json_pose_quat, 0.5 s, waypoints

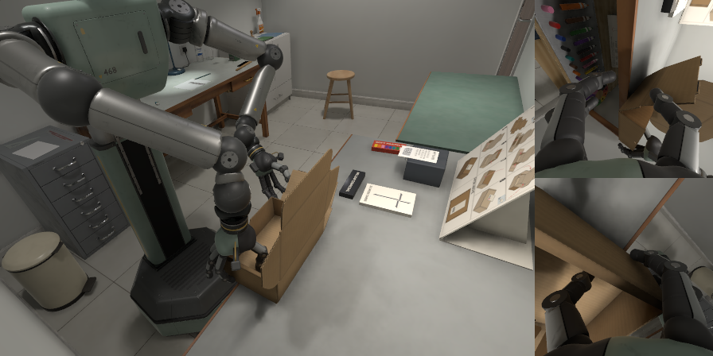R 617 -128 802, -6 -7 -100, -64 -76 9, 103, tips 0 -51 143, 23 18 146, 0 70 147, -23 48 147. L 525 185 805, 83 -16 -53, 54 3 84, 99, tips 0 48 145, 23 -20 147, 0 -69 146, -23 -47 147. Base. Camera 998 -396 1388, -56 60 -58, 77 64 -9
{"right": {"position": [0.617, -0.128, 0.802], "rotation": [0.042, 0.939, -0.341, -0.016], "gripper": 0.103, "thumb": [0.000, -0.051, 0.143], "index": [0.023, 0.018, 0.146], "middle": [0.000, 0.070, 0.147], "ring": [-0.023, 0.048, 0.147]}, "left": {"position": [0.525, 0.185, 0.805], "rotation": [0.392, 0.637, 0.600, 0.283], "gripper": 0.099, "thumb": [0.000, 0.048, 0.145], "index": [0.023, -0.020, 0.147], "middle": [0.000, -0.069, 0.146], "ring": [-0.023, -0.047, 0.147]}, "base": [0.000, 0.000, 0.000]}

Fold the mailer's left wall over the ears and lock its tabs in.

{"right": {"position": [0.614, -0.129, 0.794], "rotation": [0.058, 0.939, -0.339, -0.023], "gripper": 0.084, "thumb": [0.000, -0.042, 0.149], "index": [0.023, 0.019, 0.146], "middle": [0.000, 0.069, 0.146]}, "left": {"position": [0.540, 0.135, 0.854], "rotation": [0.345, 0.625, 0.677, 0.177], "gripper": 0.105, "thumb": [0.000, 0.054, 0.145], "ring": [-0.023, -0.048, 0.147]}}
